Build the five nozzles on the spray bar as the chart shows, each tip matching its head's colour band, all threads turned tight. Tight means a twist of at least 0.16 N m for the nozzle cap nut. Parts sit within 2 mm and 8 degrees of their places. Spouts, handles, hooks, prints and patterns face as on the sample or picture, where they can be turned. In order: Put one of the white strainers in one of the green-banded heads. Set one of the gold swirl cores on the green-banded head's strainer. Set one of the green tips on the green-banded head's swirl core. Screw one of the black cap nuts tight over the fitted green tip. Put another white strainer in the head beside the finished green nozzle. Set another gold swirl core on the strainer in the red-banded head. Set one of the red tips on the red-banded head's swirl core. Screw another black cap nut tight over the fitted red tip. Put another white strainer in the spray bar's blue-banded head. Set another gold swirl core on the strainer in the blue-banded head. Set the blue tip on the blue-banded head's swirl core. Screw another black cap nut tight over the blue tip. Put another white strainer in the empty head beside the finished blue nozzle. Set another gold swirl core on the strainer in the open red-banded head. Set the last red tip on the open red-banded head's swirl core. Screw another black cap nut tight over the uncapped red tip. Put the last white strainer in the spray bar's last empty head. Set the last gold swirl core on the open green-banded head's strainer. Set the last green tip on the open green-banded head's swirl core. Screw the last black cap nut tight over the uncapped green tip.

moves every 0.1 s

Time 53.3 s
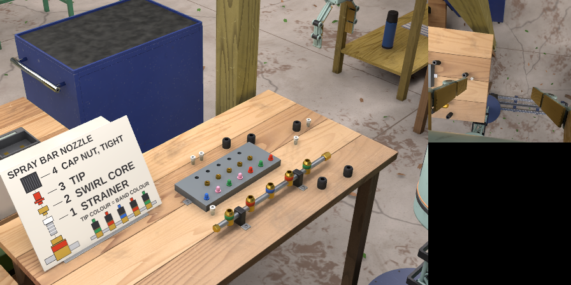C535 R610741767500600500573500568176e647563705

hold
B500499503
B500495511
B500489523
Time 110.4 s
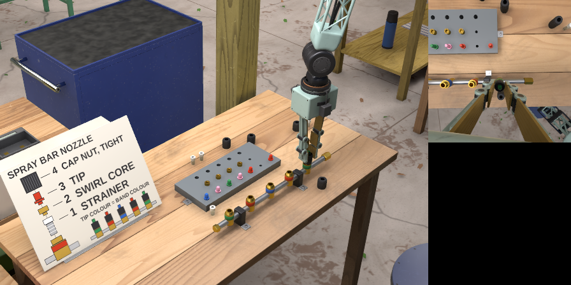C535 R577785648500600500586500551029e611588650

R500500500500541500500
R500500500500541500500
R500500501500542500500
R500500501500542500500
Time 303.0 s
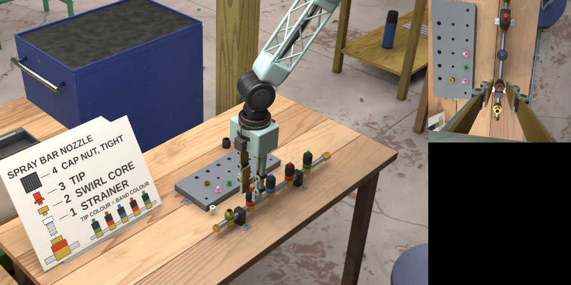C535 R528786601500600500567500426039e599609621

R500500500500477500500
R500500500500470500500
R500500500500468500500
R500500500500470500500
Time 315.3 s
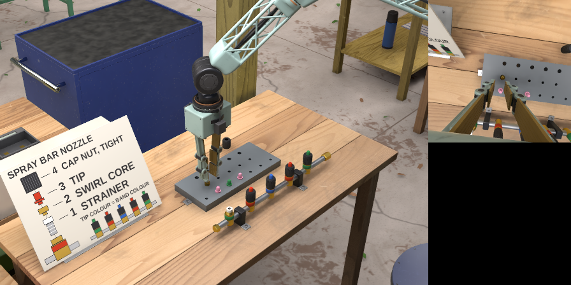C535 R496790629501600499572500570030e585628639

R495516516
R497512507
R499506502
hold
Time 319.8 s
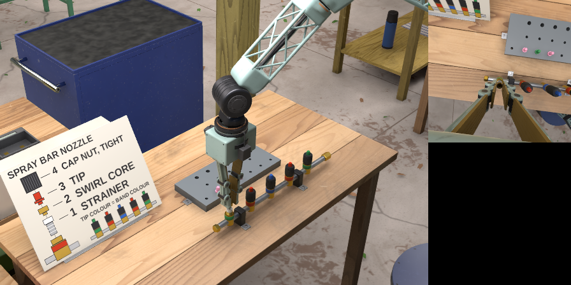C535 R512782585500600500572500570017e596618613

R500507500
R500506500
R500506500
R500505500
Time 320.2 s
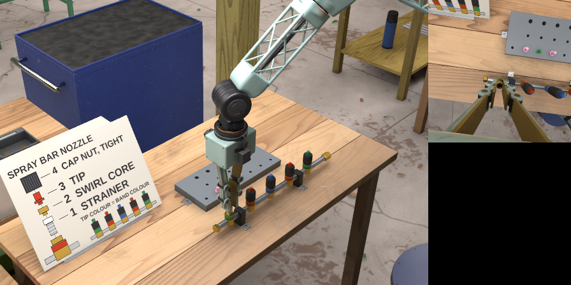C535 R512784585500600500572500570017e595620613

hold
hold
R500501500500500500513
hold
hold
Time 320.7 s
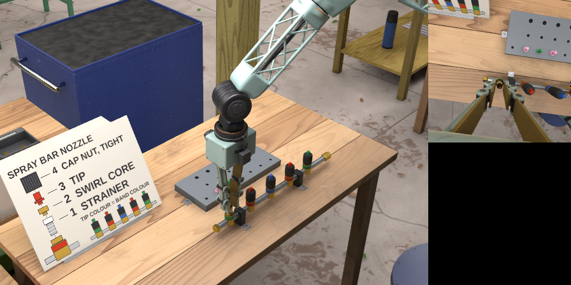C535 R512785585500600500572500570029e595621613

hold
hold
hold
R500491500
R500483503
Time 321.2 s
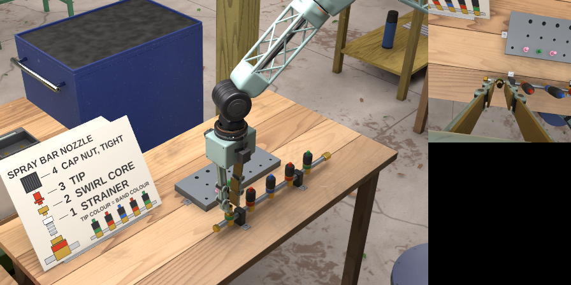C535 R512783585500600500572500570030e595620613

R501482517
R501490533500500500496
R501499544
R502503548
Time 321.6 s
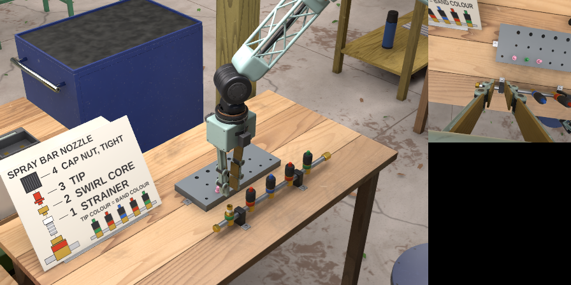C535 R512779600499600500572501570027e596614621

R502507549
R502510549
R502513547
R501516545
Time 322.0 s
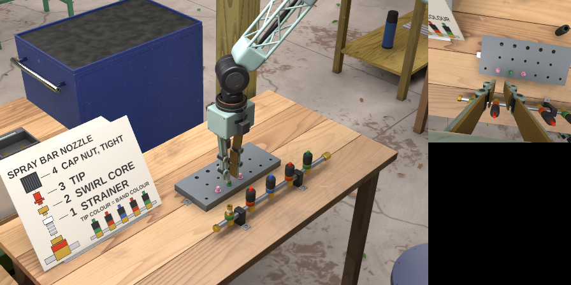C535 R512785623500600499572501570026e593614636

R501518537
R501518529
R501515517
R500511508
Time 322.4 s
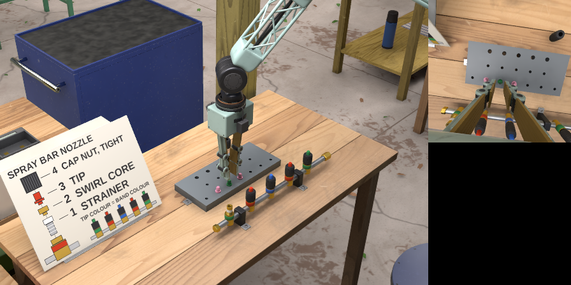C535 R513791631500600499572501570026e590617641

R500506502
R500503500
hold
hold
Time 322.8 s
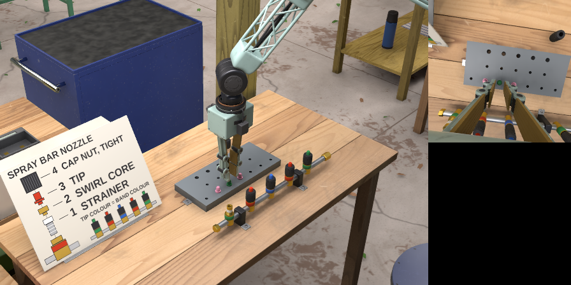C535 R513792631500600500572500570026e590618641

R500506499
R500512500
R500514500
R500511500
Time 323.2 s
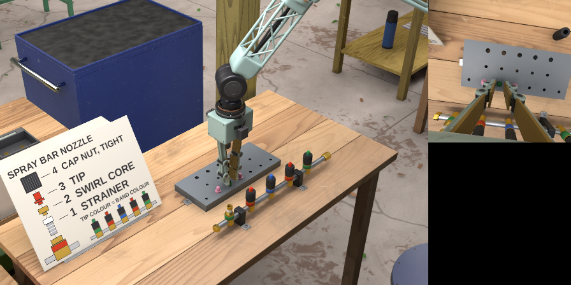C535 R513796631500600500572500570026e588621640

R500507500
R500506500
R500503500
hold
R500500500500500500483
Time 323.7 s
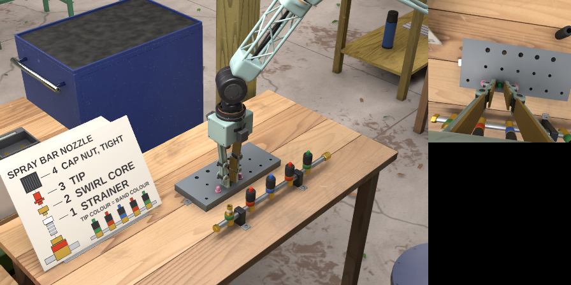C535 R513798631500600500572500570026e587623640

hold
hold
hold
hold
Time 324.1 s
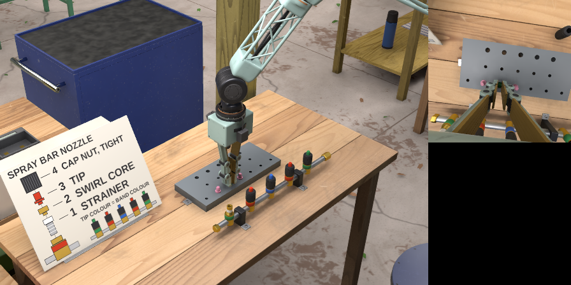C535 R513798631500600500572500570011e587623640

R500500500500500500497
R500500500500500500497
R500500500500500500497
R500500500500500500497
R500500500500500500497
R500500500500500500497
R500500500500500500497
R500500500500500500497
R500499500500500500497
R500493500500500500497
R500486499500500500497
R500476494500500500497
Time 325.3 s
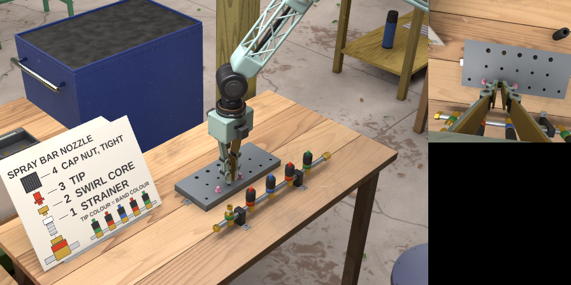C535 R513794631500600500572500570011e588621640

R499469487500500500497
R499467477500500500497
R499470470500500499497
R498475463500500499497
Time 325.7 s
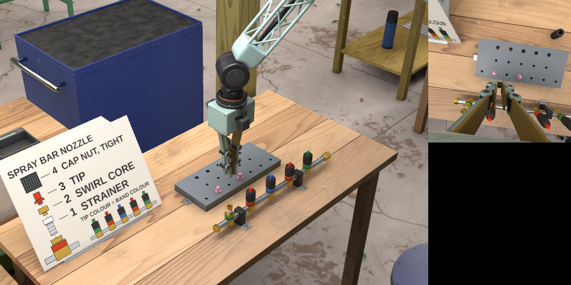C535 R512781620500600500572500570011e594613636

R499479460500500499497
R499484458500500500504
R498488456
R498492455
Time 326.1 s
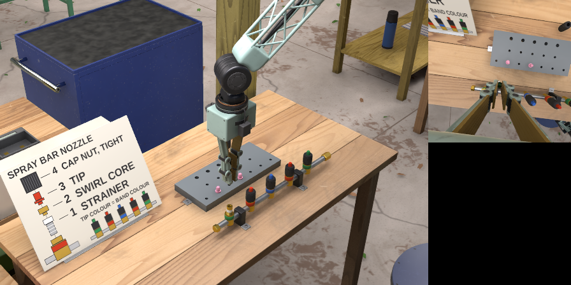C535 R512774602500600501572500570011e597611625

R498496456
R499501462
R499506468
R499510480
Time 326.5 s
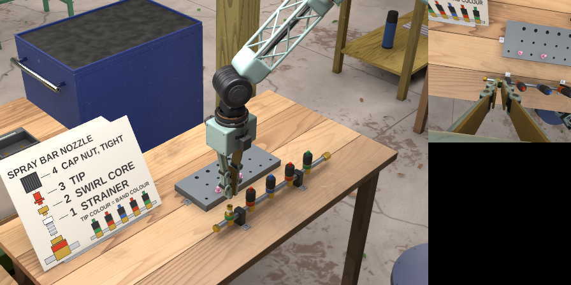C535 R512775587500600501572499570011e598614615

R500511490
R500507498
R500501500499500500500
hold
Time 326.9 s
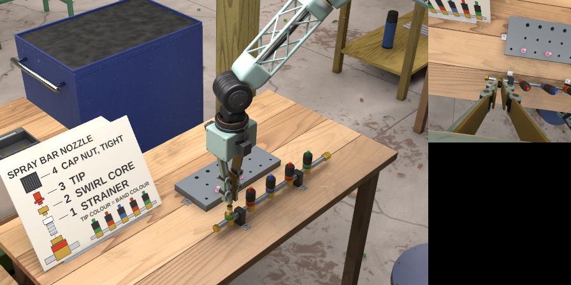C535 R512778585500600500572500570011e597616613

hold
R500503500
R500506500
R500507500
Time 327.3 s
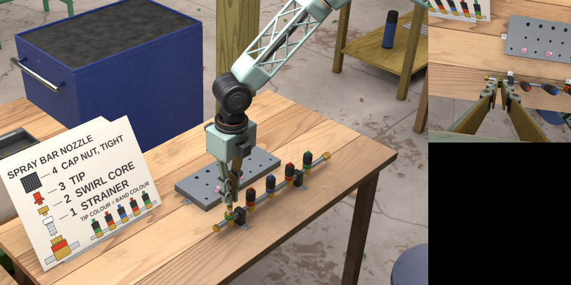C535 R512779585500600500572500570011e597617613

R500506500
R500506500
R500506500
R500504500
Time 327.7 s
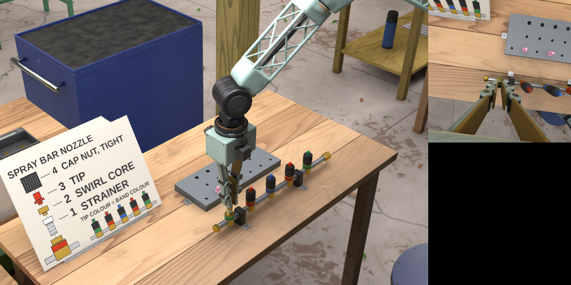C535 R512781585500600500572500570011e596619613

hold
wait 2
R500501500500500500515
hold
hold
